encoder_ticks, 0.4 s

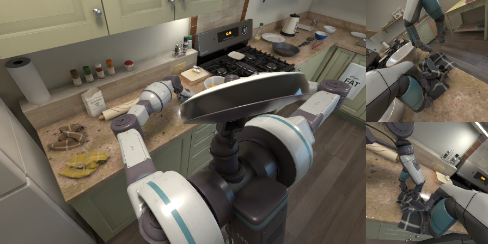R joints 63 91 -50 129 52 -64 64, 563 -454 1014, -1 0 -100, 96 -26 -1, 34, tips 21 31 153, 29 85 154, 6 85 155. L joints 96 -7 -83 58 97 -59 -43, 693 -375 935, 1 -1 -100, 18 98 -1, 14, tips 21 -40 153, 30 -75 155, 6 -73 155. Torso joints 488. Base. Camera -66 288 1796, 55 -45 -71, -60 -80 4
2764,3086,1482,3521,2642,1325,2777,34,21,31,153,29,85,154,6,85,155,3146,1972,1102,2712,3151,1373,1554,14,21,-40,153,30,-75,155,6,-73,155,488,0,0,2048

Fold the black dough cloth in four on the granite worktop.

2764,3085,1482,3520,2642,1324,2776,34,21,31,153,29,86,155,6,85,155,3144,1971,1100,2708,3149,1372,1552,1,21,-45,153,30,-68,155,6,-65,155,488,0,0,2048
